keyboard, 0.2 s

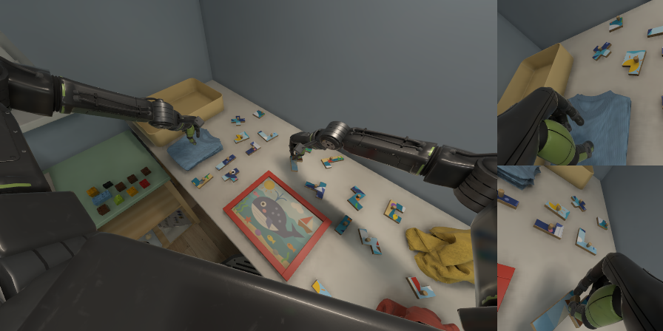R 188 527 434, 0 100 0, -42 -1 91, 2, tips 15 34 124, 16 57 126, 6 44 73, -10 40 64, -22 39 58. L -219 494 496, 0 100 1, -16 0 -99, 14, tips 15 -26 124, 15 -67 125, 6 -44 74, -10 -40 66, -22 -39 60. Base. Camera 605, 0 81 59, 100 0 0

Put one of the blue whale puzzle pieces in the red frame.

R> d2 r6 s27 q13 x2 index -1 0 0 little 1 1 -1
